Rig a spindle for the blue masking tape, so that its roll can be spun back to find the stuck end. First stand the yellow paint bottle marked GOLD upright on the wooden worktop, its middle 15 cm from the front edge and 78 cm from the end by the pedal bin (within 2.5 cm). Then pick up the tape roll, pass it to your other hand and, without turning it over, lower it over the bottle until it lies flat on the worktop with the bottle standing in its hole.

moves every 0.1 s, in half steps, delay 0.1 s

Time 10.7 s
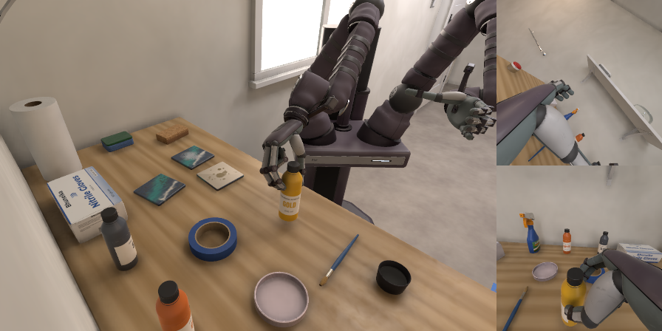C534 R526603382514583446411486456039t515513640i524568641m507567641r491537557l477536552e590524491 L603561399403483480479508597114t515548620i521367623m504367623r487366619l469366600e683520498

hold
hold
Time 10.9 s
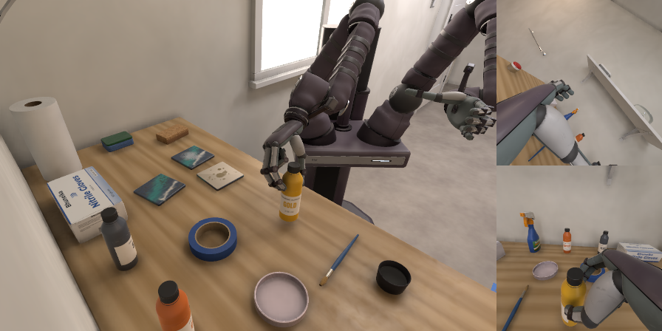C534 R526604382514583446411486456039t515513640i524568641m507567641r491537557l477536552e591524492 L603561399403483480479508597114t515548620i521367623m504367623r487366619l469366600e683520498

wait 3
R500498500
hold
hold
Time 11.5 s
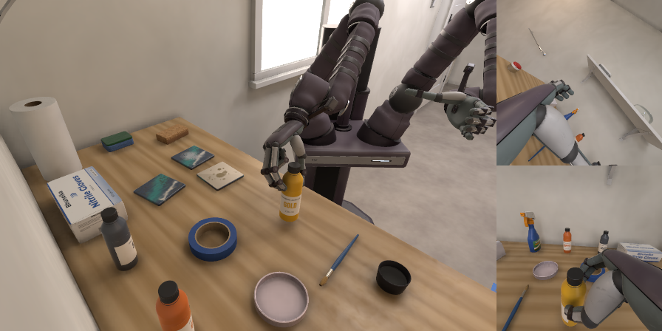C534 R526604382514583446412486455039t515513640i524568641m507567641r491537557l477536552e591524492 L603561399403483480479508597114t515548620i521367623m504367623r487366619l469366600e683520498

R499498502
Rt506541487
